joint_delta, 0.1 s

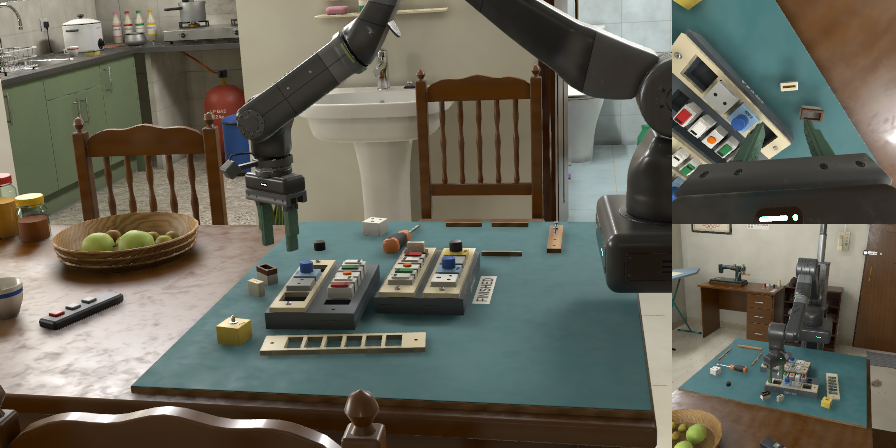R joints 2 67 56 1 58 -57, 711 -85 100, 0 1 -100, 81 -58 -1, 56. Torso joints 526. Base. Camera 270 1503 573, 20 -94 -26, -98 -19 -7

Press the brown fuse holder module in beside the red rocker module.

R521550412497535561500 B500500500
